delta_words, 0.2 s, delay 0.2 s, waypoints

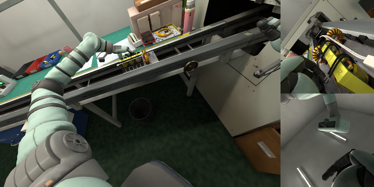R 230 142 225, -66 -47 59, -34 -52 -78, 9, tips 13 24 104, 13 55 105, 6 36 62. L -150 316 485, 21 97 9, -96 22 -16, 12, tips 15 -22 91, 15 -56 92, 5 -37 62. Camera 1101, -22 79 57, 96 27 0

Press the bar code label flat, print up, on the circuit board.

R right 0 open 1t500501500i500501499m500500500 L left 5 near 1 tipaway 0 close 1t500500500i500500500m500500500
